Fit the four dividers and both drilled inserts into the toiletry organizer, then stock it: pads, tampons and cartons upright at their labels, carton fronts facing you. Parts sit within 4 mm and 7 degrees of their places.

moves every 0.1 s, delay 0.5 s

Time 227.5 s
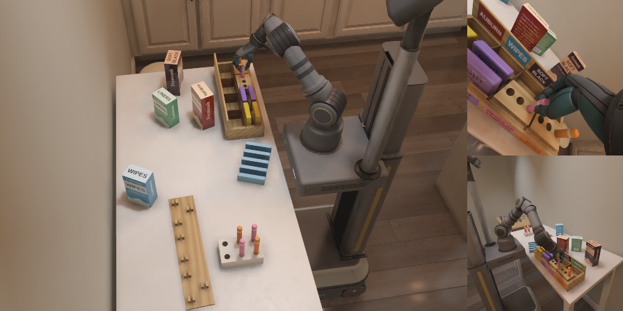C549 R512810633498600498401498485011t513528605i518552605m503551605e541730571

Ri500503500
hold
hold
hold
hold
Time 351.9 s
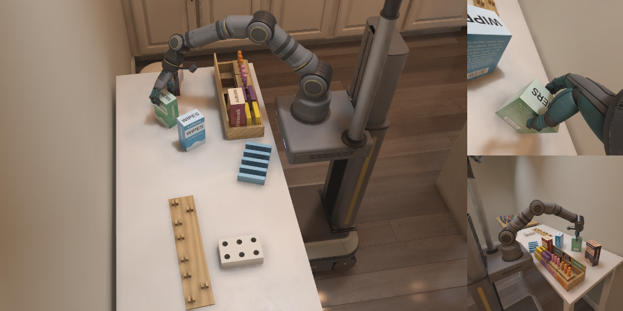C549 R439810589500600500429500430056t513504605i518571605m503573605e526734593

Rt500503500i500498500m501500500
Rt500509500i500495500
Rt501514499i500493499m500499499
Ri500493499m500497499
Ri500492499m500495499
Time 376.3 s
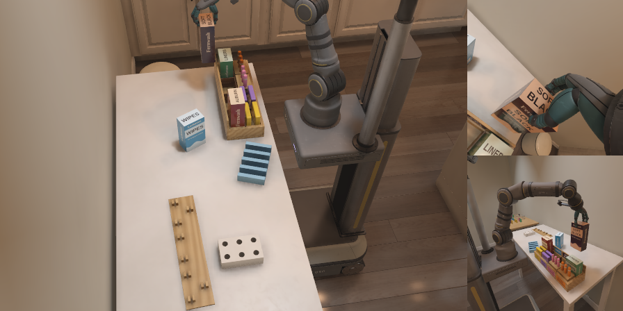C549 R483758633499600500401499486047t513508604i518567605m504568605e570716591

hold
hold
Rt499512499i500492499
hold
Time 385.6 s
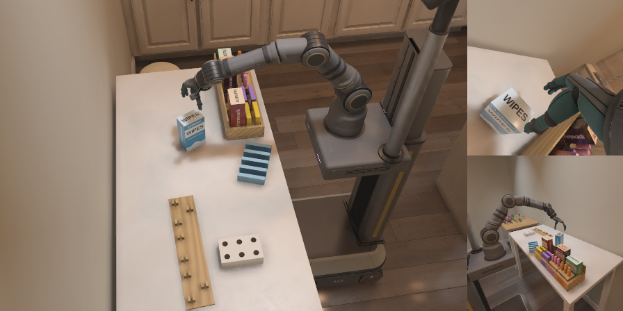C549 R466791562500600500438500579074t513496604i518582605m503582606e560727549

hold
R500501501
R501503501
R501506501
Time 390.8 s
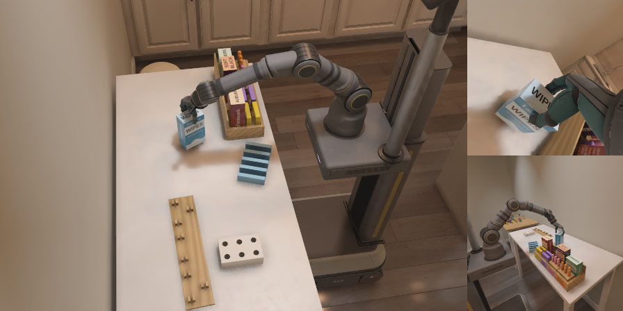C549 R465800559500600500442500582047t513510604i518569605m503569605e557731548

R517438519500487500500
R521446524500483500500
R525459528500479500500
R527471531500477500500
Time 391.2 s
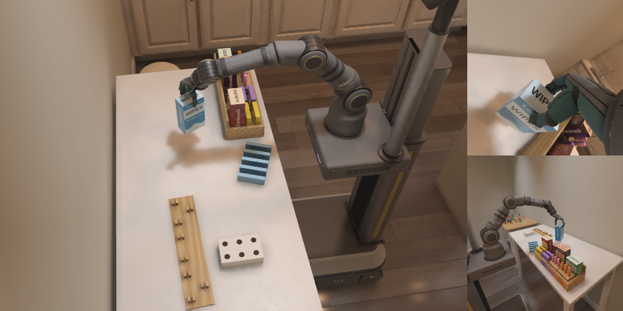C549 R466778561500600500439500579047t513510604i518569605m503569605e562725551

R528483533500477500500
R528490533500476500500
R528495533501476500500
R528498533501476500500
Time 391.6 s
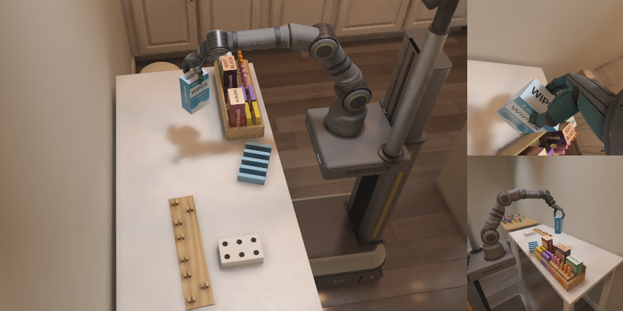C549 R472760567500600500426500568047t513510604i518569605m503569605e572718557

R529499532501476500500
R529500533500476499500
R529500533500476499500
R528501533500476499500
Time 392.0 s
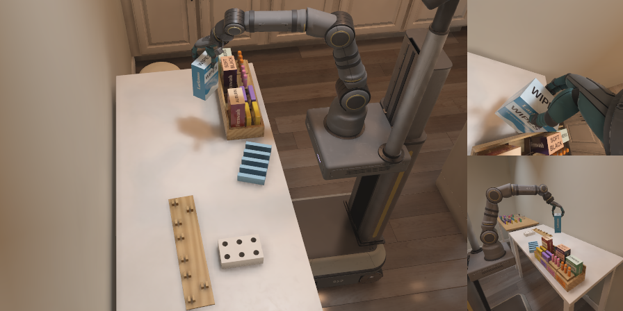C549 R481756578500600499411500545047t513510604i518569605m503569605e584712562

R527503532500476500500
R526505531500477500500
R522508526500481500500
R517512519500485500500
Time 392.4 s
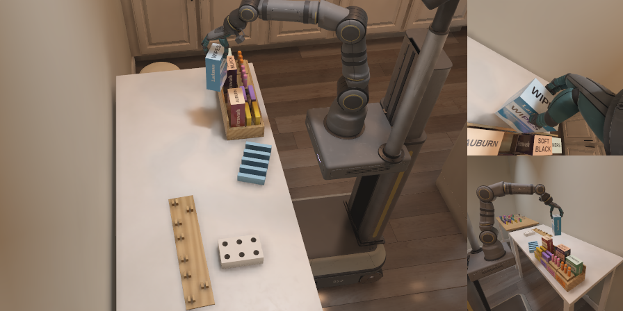C549 R490756587500600499403500523047t513510604i518569605m503569605e591711564

R510520511
R504529505
R501537502
R500541501
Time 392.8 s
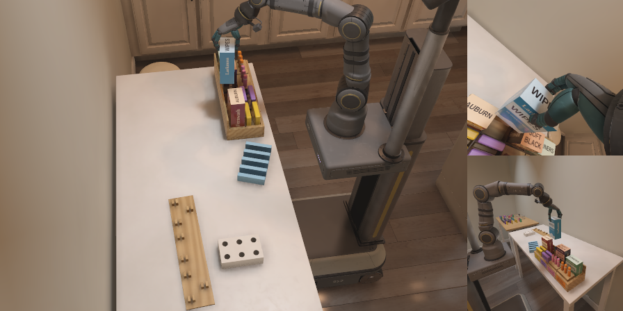C549 R499757598500600499400500494047t513510604i518569605m503569605e594710566

R500543500
R500543500
R500542500
R500539500
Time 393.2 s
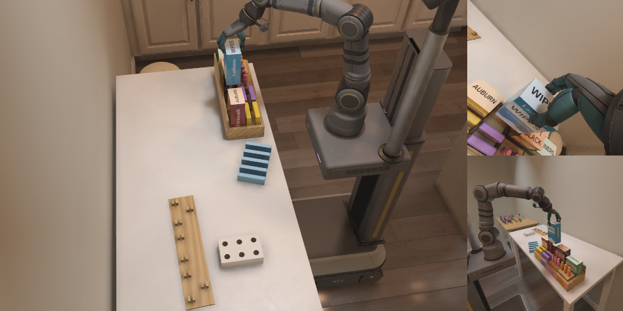C549 R502765601499600499401499487047t513510604i518569605m503569605e593710567

R500533500
R500525500
R500515500
hold
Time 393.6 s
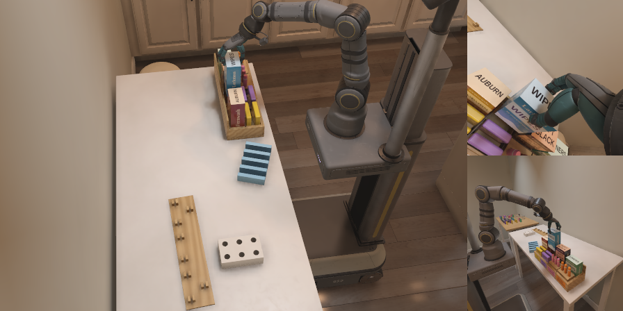C549 R502779601500600499401499487047t513510604i518569605m503569605e591711568

hold
hold
hold
R499500500500499500500
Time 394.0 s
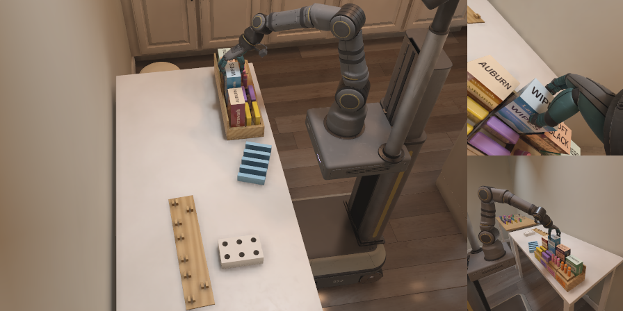C549 R502789601500600499401499487047t513510604i518569605m503569605e588712569

R499502500
R500504500
R500505499500499500500
R500506499500498500500
R499506499
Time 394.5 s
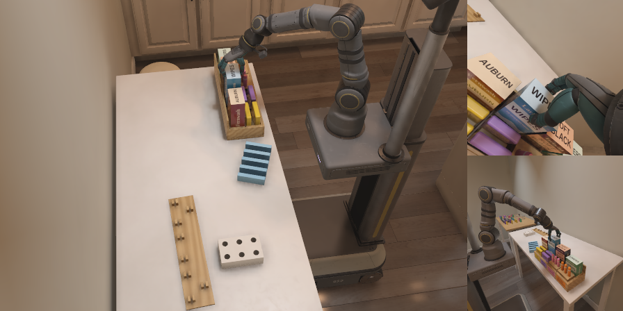C549 R502789601499600499401499487047t513510604i518569605m503569605e588712569

R499507500
R500507500
R500507500
R500506500
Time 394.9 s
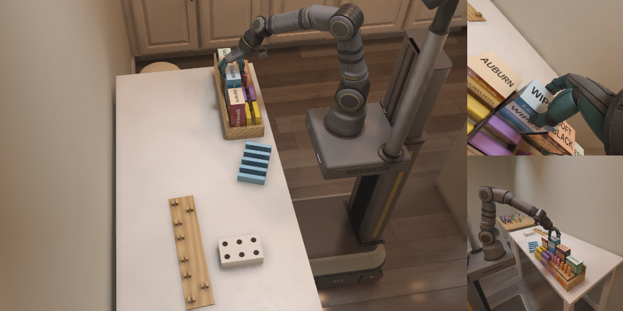C549 R502791601499600499401499486047t513510604i518569605m503569605e587712569

R499506501
R499506501
R499506500
R500506500
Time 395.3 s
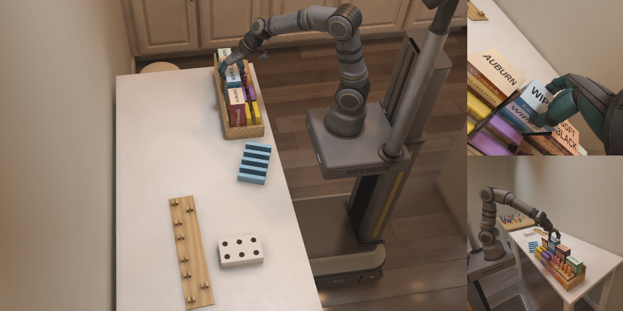C549 R502793601499600499401499485047t513510604i518569605m503569605e586712570

R500506500
R500506500
R499506500
R499507500
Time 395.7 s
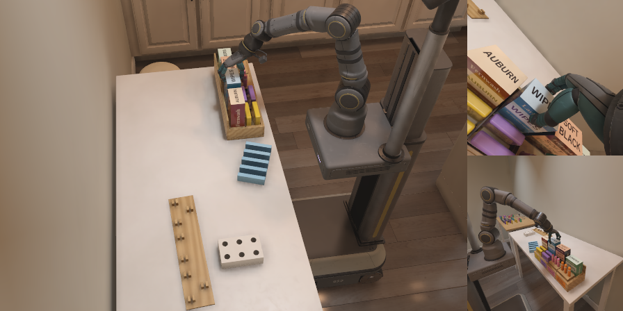C549 R502796601499600499401499485047t513510604i518569605m503569605e585713570

R499507500
R500507500
R500506500
R500506500
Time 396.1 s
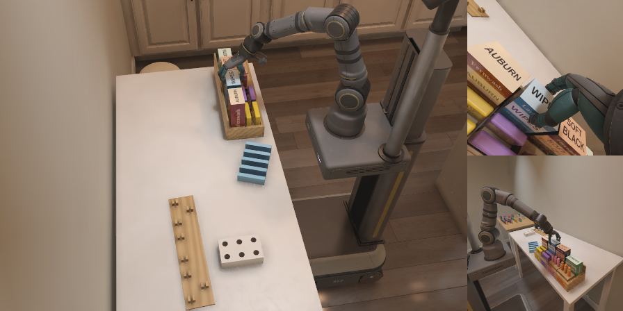C549 R502798601499600499401499485047t513510604i518569605m503569605e584713570

R500506500
R499506500
R500506500
R500507500
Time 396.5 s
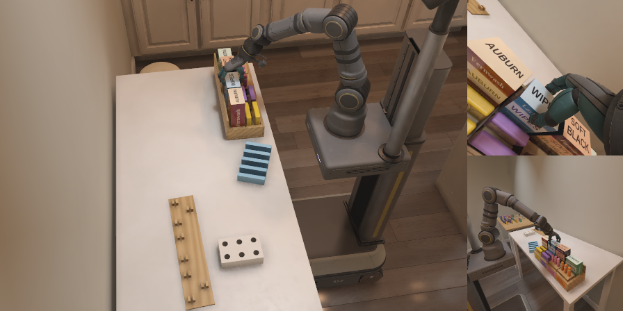C549 R502800601499600499401499485047t513510604i518569605m503569605e583713571

R500507500
R500507500
R499506500
hold
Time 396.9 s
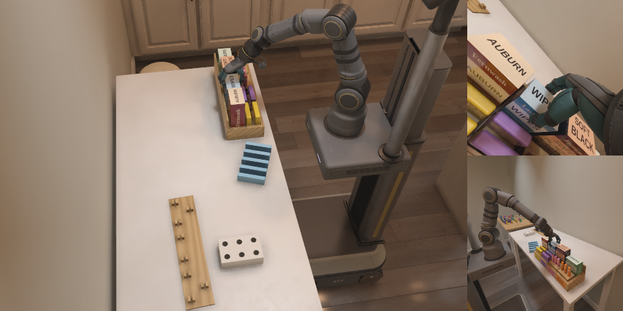C549 R502802601499600499401499485047t513510604i518569605m503569605e582714572

hold
hold
R500501500t500508499i499495500m500497500
Rt500502500i500499500m500499500
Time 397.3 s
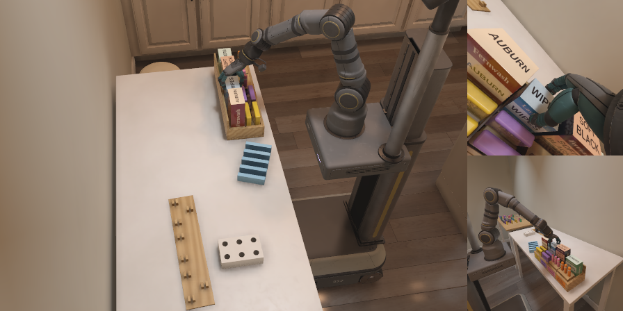C549 R502805601499600499401499485047t513510604i518569605m503569605e581714572

Rt500499500i500501500m500501500
Rt500499500i500501500m500501500
Rt500498500i500502500m500502500
Rt500498500i500502500m500503500
Rt500493500i500506500m500506500
Ri500506500m500506500
Rm500504500
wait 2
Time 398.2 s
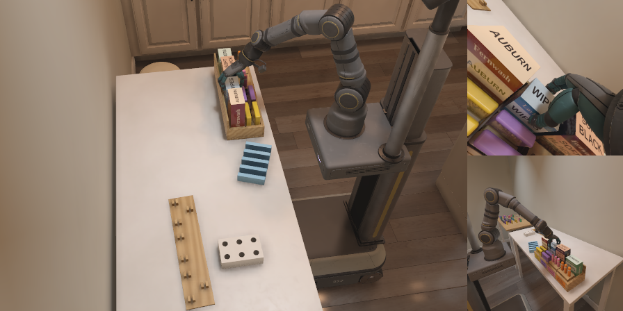C549 R502805601499600499401499485052t513507604i518572605m503572605e581714572

hold
R502487501t500497500i500502500m500503500
R505474501t500492500i500508500m500508500
R514457503t500489499i500509500m500512500
R523449504m500509500
R532445505i500504499
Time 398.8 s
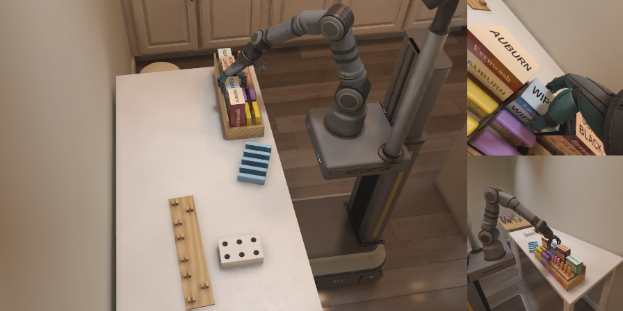C549 R502805601499600499401499485064t513501604i518578605m503578605e581714572

R537445506
R538448506
R538452506
R535459506
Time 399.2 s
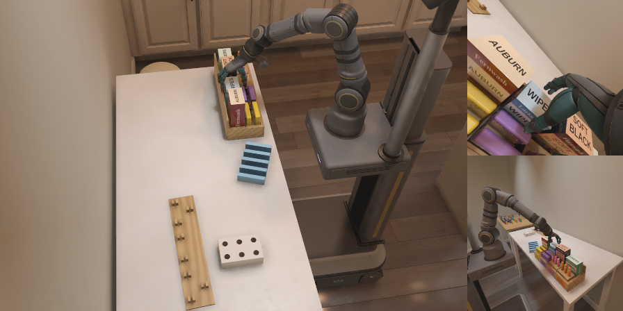C549 R504797601499600499401499485081t513492604i518587605m503587606e588712569

R531468505
R525480504
R520492503
R513503502
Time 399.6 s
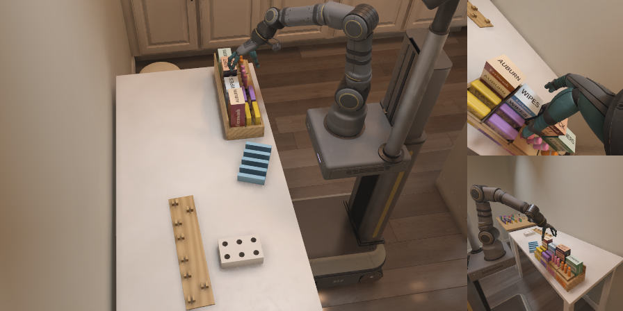C549 R516779603499600499401499485081t513490603i518588605m503589605e602709564

R508510502
R503509501
hold
R499502500
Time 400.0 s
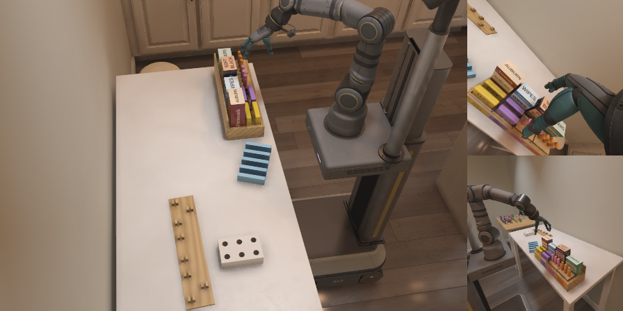C549 R526769605499600499401499485081t513490603i518588605m503589605e610710560

hold
hold
hold
hold
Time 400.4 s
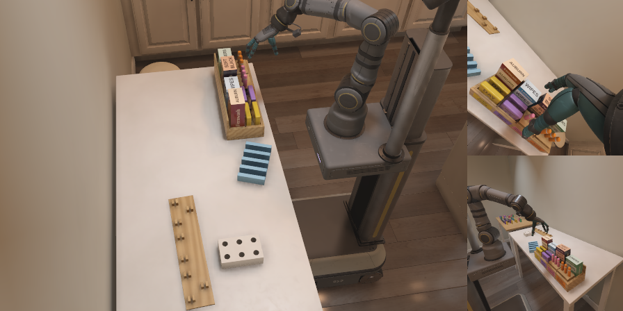C549 R529771605499600499401499485081t513490603i518588605m503589605e611710560

R498500500
hold
hold
hold
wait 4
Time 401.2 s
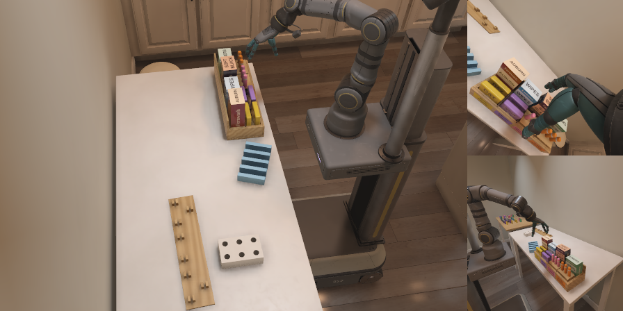C549 R529771605499600499401499485081t513490603i518588605m503589605e611710560

hold
hold
hold
hold
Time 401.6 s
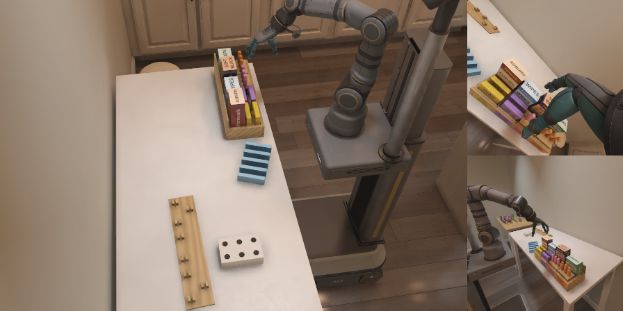C549 R529771605499600499401499485081t513490603i518588605m503589605e611710560

hold
hold
hold
